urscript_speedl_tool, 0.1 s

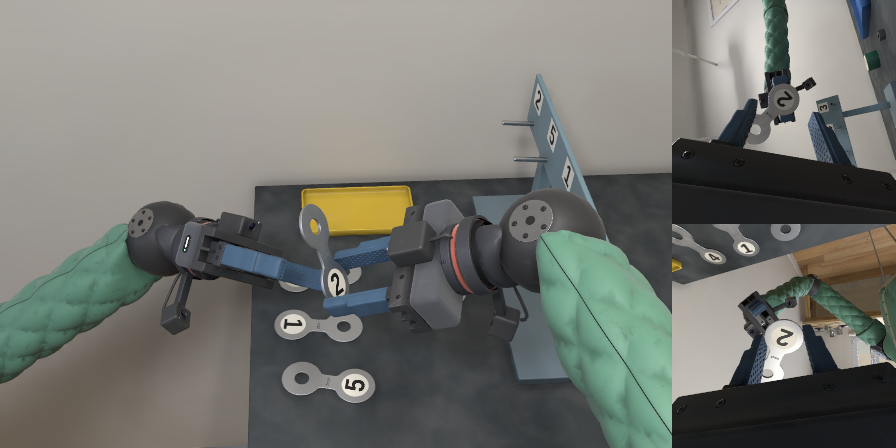R 10 592 522, -81 53 25, -19 16 -97, 44. L -38 614 553, 77 -32 -55, 58 71 40, 62. Camera 764, 0 70 71, 100 0 0

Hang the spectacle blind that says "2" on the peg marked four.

speedl(in_tool([0.000, 0.000, 0.000, 0.00, 0.00, 0.00]), a=5) # right
rq_move(175) # right
speedl(in_tool([-0.002, 0.002, 0.116, 0.00, 0.00, 0.00]), a=5) # left
rq_move(112) # left
